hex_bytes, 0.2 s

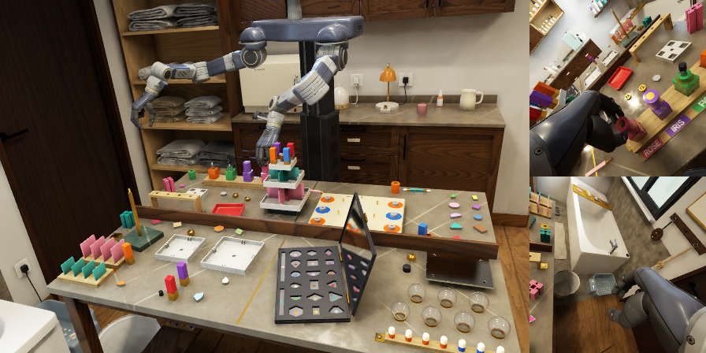R -559 481 1740, -1 100 -1, -87 -1 -50, 26, tips 15 26 124, 23 67 126, 6 67 125, -10 40 66, -22 39 60. L -54 639 1586, 0 100 -6, 51 5 86, 23, tips 15 -26 124, 24 -67 126, 6 -63 124, -10 -40 61, -21 -39 55. Base. Camera 752, -4 40 91, 100 9 0

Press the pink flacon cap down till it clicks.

800800800800800800BA980080080080080080080080080080080080080080080080380282C800800800EAB8077F27FF80080080080080E7FE8018017F17FD8017F0800800800
